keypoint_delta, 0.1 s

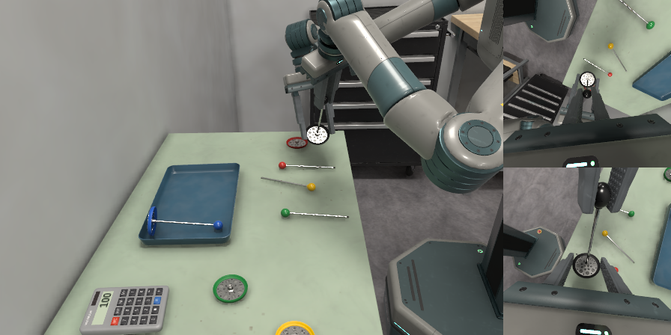R 144 500 984, 12 92 -38, -99 7 -16, 66. L 148 380 918, -2 87 50, -85 25 -46, 20. Camera 609, -4 52 85, 100 7 0

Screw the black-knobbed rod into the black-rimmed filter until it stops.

R499500500493501499511500501 L500500500517494510483504491
